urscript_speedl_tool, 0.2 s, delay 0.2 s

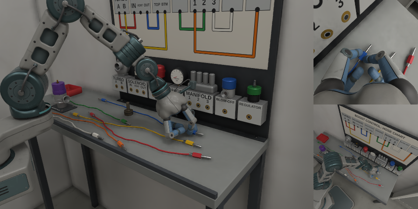R 88 417 804, 51 86 -3, -57 31 -76, 27, tips 0 -25 162, 2 0 151, 0 20 124, -21 0 124. Base. Camera 431, -2 36 93, 100 5 0

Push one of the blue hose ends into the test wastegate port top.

speedl(in_tool([0.021, -0.020, -0.074, 0.04, -0.03, -0.17]), a=5)
rq_move(236)
set_thumb([0.000, 0.000, 0.000])
set_index([0.000, 0.000, 0.000])
set_middle([0.000, 0.000, 0.000])
set_ring([0.000, 0.000, 0.000])
set_base([0.000, 0.000, 0.00])
